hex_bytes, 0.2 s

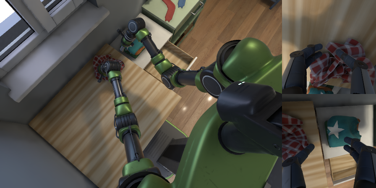R -62 1021 647, -8 94 34, 64 -21 74, 77, tips 0 -48 145, 12 47 147, -12 46 147. L -198 1115 448, 0 100 0, -90 0 44, 34, tips 0 26 145, 12 -25 147, -12 -25 147. Base. Camera 1918, 3 96 28, 100 -3 0

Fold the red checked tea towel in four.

80080080080080080062180080080080080080080080080081785A8067F57F3800BA5800800800800800800800800800800800800
